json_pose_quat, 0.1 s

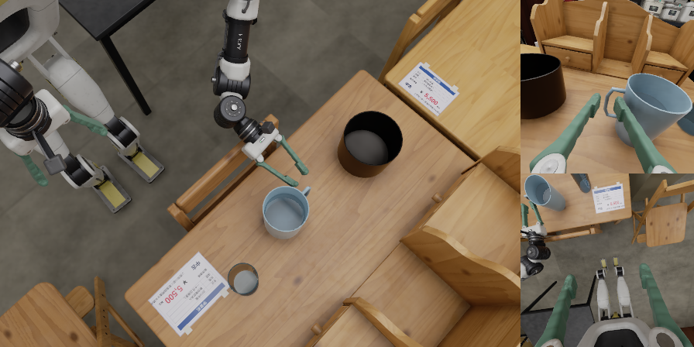R 433 -23 499, 0 0 -100, 0 -100 0, 124. L 707 342 129, 94 9 -34, 9 -100 -2, 27. Camera 882 36 1278, -21 20 -96, 70 71 -1
{"right": {"position": [0.433, -0.023, 0.499], "rotation": [0.000, 1.000, 0.000, 0.000], "gripper": 0.124}, "left": {"position": [0.707, 0.342, 0.129], "rotation": [0.033, -0.817, -0.031, -0.575], "gripper": 0.027}}

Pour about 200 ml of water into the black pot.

{"right": {"position": [0.433, -0.023, 0.500]}, "left": {"position": [0.729, 0.343, 0.119], "rotation": [0.032, -0.818, -0.030, -0.574]}}
